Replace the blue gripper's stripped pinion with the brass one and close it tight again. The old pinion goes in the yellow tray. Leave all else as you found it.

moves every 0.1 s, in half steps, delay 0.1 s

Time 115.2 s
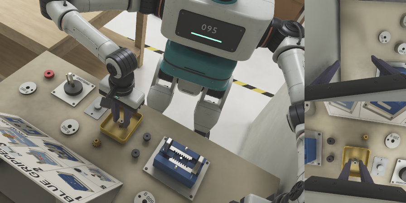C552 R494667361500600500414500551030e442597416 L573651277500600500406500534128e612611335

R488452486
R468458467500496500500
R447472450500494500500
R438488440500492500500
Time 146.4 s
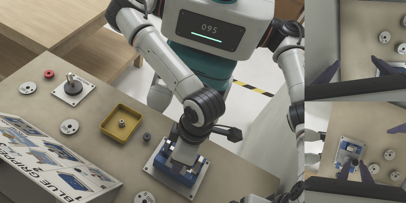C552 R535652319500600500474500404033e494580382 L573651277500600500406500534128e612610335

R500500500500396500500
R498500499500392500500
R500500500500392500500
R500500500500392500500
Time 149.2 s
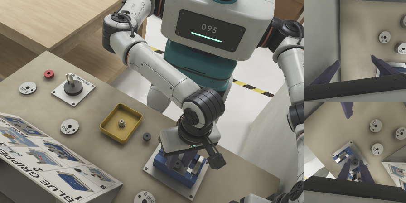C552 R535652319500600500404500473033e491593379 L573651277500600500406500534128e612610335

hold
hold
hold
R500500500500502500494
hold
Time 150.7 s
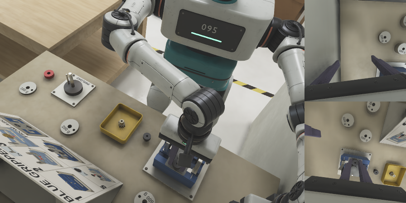C552 R535652319500600500423500564025e491591380 L573651277500600500406500534128e612611335

R500500500500610500500
R500500500499610502500
R500500500500610500500
R500500500500610500500
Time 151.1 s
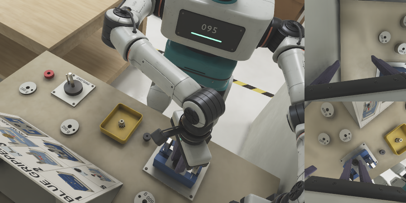C552 R535652319500600500496500600025e491590380 L573651277500600500406500534128e612611335

R500500500500610500500
R500500500502608501500
R500500500502608501500
R500500500500610500500e503486503
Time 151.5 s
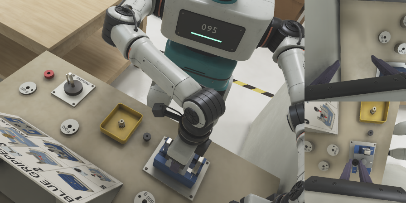C552 R535652319500600500571500571025e492588380 L573651277500600500406500534128e612611335

R500500500500610500500
R500500500500610500500
R500500500500610500500
R502500501500610500500
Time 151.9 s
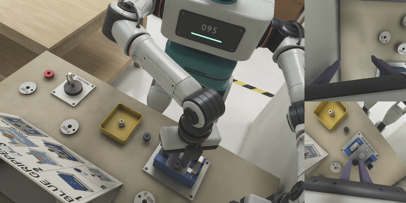C552 R535652319500600500600500495025e492586381 L573651277500600500406500534128e612611335

R502500501500610500500
R502500501500608500500
R502500501500608500500
R502500501502610501500
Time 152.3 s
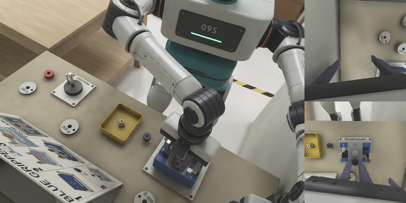C552 R535652319500600500555500416025e493583381 L573651277500600500406500534128e612611335

R502500501502610501500
R502500501500610500500e507482503
R502500501500610500500
R502500501500602500515
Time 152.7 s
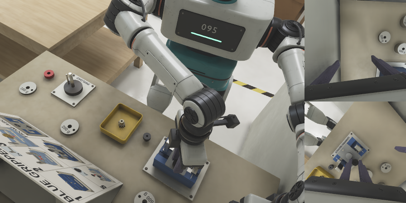C552 R535652319500600500485500401025e494580382 L573651277500600500406500534128e612610335

R502500501500562500508
R502500501500522500500
R498500499
hold
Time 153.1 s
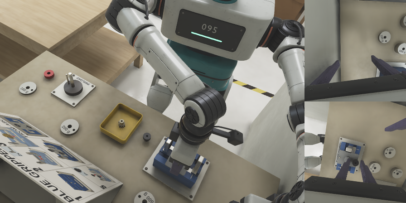C552 R535652319500600500458500409032e495579382 L573651277500600500406500534128e612610335

hold
R500500500500496500500
R500500500500488500500
R500500500500472500500
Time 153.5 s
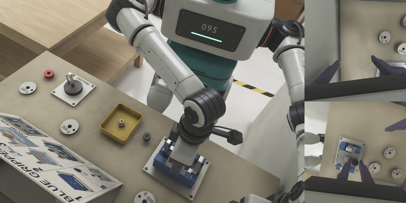C552 R535652319500600500462500408033e495579382 L573651277500600500406500534128e612610335

R500500500500440500500
R500500500500410500500
R500500500500396500500
R498500499500392500500
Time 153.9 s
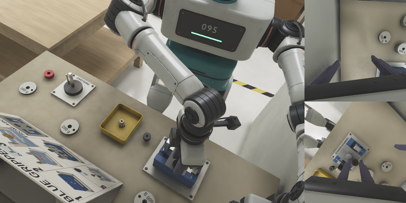C552 R535652319500600500521500402033e494582382 L573651277500600500406500534128e612610335

R498500499500392500500
R500500500500392500500
R502500501500392500500
R500500500500394500500
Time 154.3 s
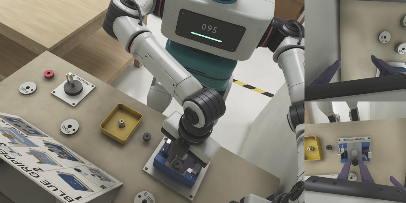C552 R535652319500600500591500458033e493584381 L573651277500600500406500534128e612610335

R500502500500394500500
R500500500500392500500
R500500500500392500500
R500500500501394498500
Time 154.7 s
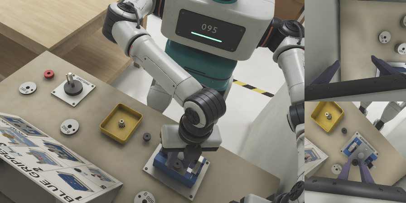C552 R535652319500600500596500527033e492587380 L573651277500600500406500534128e612610335

R500500500501394498500
R500500500498392499500
R500502500498392499500
R500500500500392500500
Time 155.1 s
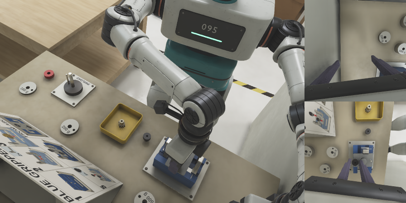C552 R535652319500600500537500593033e491589380 L573651277500600500406500534128e612610335

R500500500500394500500
R500500500500394500500e503500499
R500500500500392500500
R500500500500392500500
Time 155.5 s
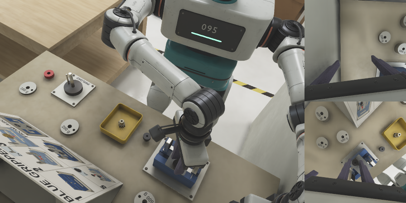C552 R535652319500600500467500594033e491590380 L573651277500600500406500534128e612611335

R500500500500394500500
R500500500500394500500
R500500500500392500500
R500500500500392500500
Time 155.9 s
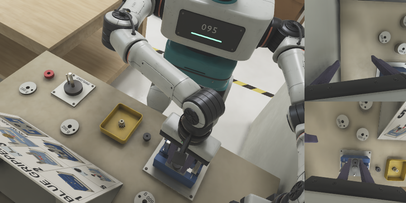C552 R535652319500600500409500540033e491592379 L573651277500600500406500534128e612611335

R500500500500394500500
R500500500500400500500
R500500500500438500500
R500500500500478500500
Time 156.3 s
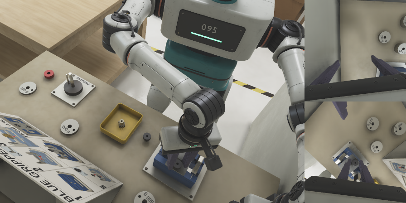C552 R535652319500600501403500475033e491593379 L573651277500600500406500534128e612611335

hold
R500500500500500500494
hold
hold
hold
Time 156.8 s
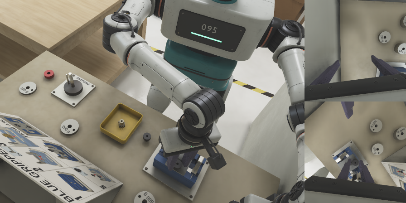C552 R535652319500600501404500473028e491593379 L573651277500600500406500534128e612611335

R500500500500502500494
hold
hold
hold
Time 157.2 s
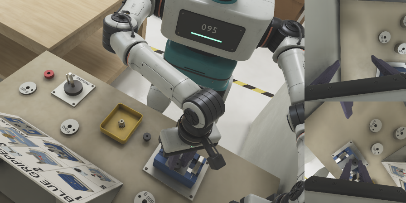C552 R535652319500600501403500474025e491593379 L573651277500600500406500534128e612611335

R500500500500546500494
R500500500500592500500
R500500500500608500500
R500500500500608500500
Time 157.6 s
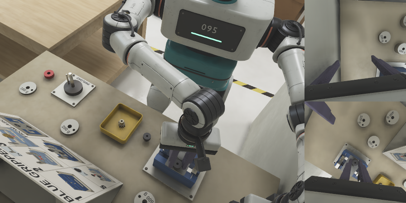C552 R535652319500600500404500528025e491592379 L573651277500600500406500534128e612611335

R500500500500608500500
R500500500500610500500
R500500500502610501500e503488503
R500500500502610501500
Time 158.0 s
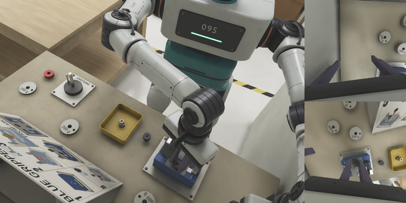C552 R535652319500600500456500590025e491591380 L573651277500600500406500534128e612610335

R500500500502610501500
R500500500500610500500
R500500500500610500500
R500500500502610501500
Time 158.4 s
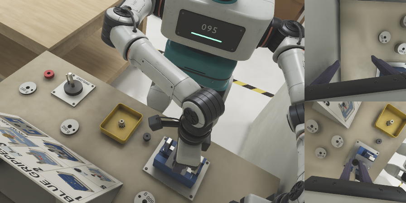C552 R535652319500600500537500593025e491589380 L573651277500600500406500534128e612611335

R500500500502608501500
R500500500500608500500
R500500500500610500500
R500500500500610500500
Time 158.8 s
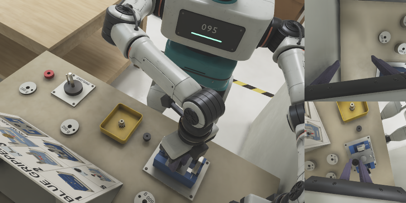C552 R535652319500600500593500536025e492587380 L573651277500600500406500534128e612611335

R502500501500610500500e506484502
R502500501500610500500
R502500501500610500500
R502500501502608501500
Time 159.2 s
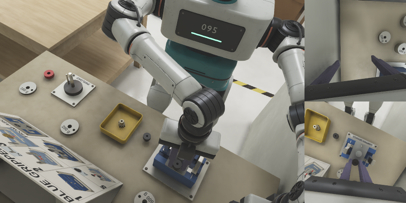C552 R535652319500600500589500454025e492584381 L573651277500600500406500534128e612611335

R502500501502608501500
R502500501500610500500
R502500501500610500500
R502500501500610500500
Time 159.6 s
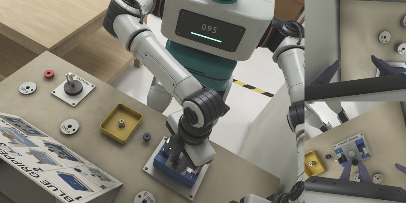C552 R535653319500600500526500404025e493582382 L573651277500600500406500534128e612611335

R502500501500610500500
R502500501500602500514
R502500501500562500508
R502500501500522500500
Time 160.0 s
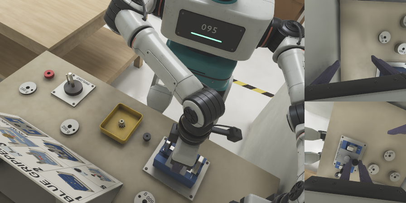C552 R535653319500600500458500409025e494580382 L573651277500600500406500534128e612611335

hold
hold
hold
hold
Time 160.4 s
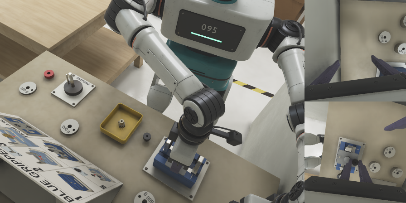C552 R535653319500600500458500409033e495580382 L573651277500600500406500534128e612611335

R498500499500498500500
R498500499500496500500
R498500499500488500500
R500500500500472500500
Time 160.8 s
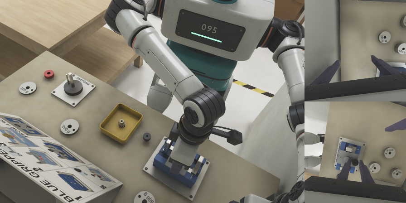C552 R535653319500600500462500408033e494580382 L573651277500600500406500534128e612611335

R500500500500440500500
R498500499500412500500
R498500499500400500500
R500500500500396500500e498506499
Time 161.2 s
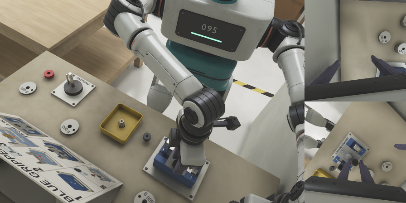C552 R535652319500600500529500404033e493583381 L573651277500600500406500534128e612611335

R502500501500394500500
R500500500500394500500
R498502499500396500500
R500500500498396499500
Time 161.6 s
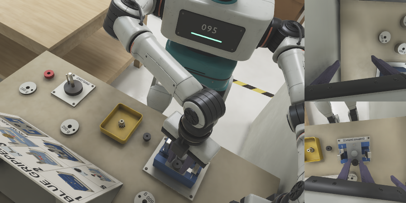C552 R535653319500600501584500446033e493585381 L573651277500600500406500534128e612611335

R502500501498396499500
R500500500500396500500
R500500500500396500500
R500500500500396500500
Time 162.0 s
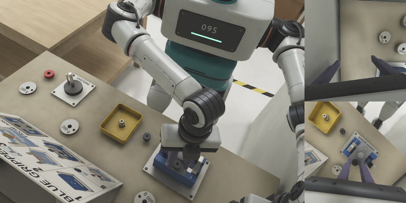C552 R535653319500600500598500522033e492587380 L573651277500600500406500534128e612611335

R500500500500396500500
R500500500500396500500
R500500500500396500500
R498500499500396500500
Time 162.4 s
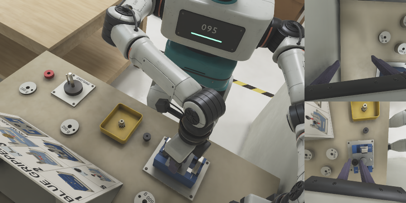C552 R535653319500600500553500585033e492589380 L573651277500600500406500534128e612611335

R500500500500394500500
R500500500500394500500
R500500500500396500500
R500500500500396500500
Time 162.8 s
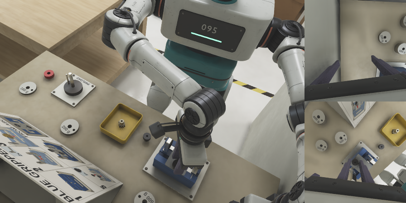C552 R535652319500600500467500594033e491591380 L573651277500600500406500534128e612611335

R500502500500396500500
R500500500500404500500
R500500500500440500500
R500500500500478500500
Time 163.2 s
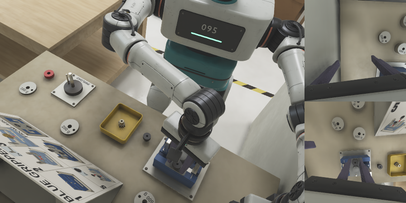C552 R535653319500600500422500563033e491592379 L573651277500600500406500534128e612611335

hold
R500500500500500500494
hold
hold
hold
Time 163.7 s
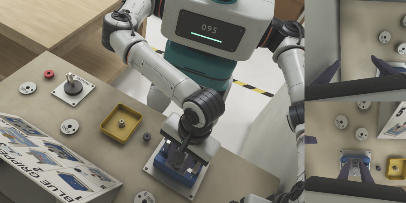C552 R535653319500600500421500561027e491592379 L573651277500600500406500534128e612611335

R500500500500502500494
hold
R500500500500500500500
hold
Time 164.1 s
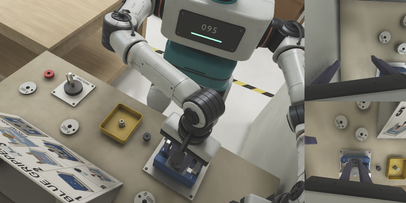C552 R535653319500600500421500562024e491592379 L573651277500600500406500534128e612611335

R500500500500500500494
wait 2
R500500500500544500500e502490501
R500500500500588500500
R500500500500602500500
R500500500500604500500
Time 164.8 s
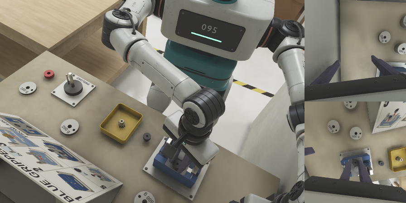C552 R535653319500600500454500589024e491590380 L573651277500600500406500534128e612611335

R500500500500604500500
R500500500500604500500
R500500500500604500500
R499500502500604500500
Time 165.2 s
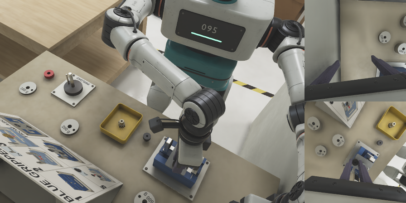C552 R535653319500600500530500595024e491589380 L573651277500600500406500534128e612611335

R499500502500604500500
R499500502501604498500
R499500502501604498500
R499500502502604501500e507484503
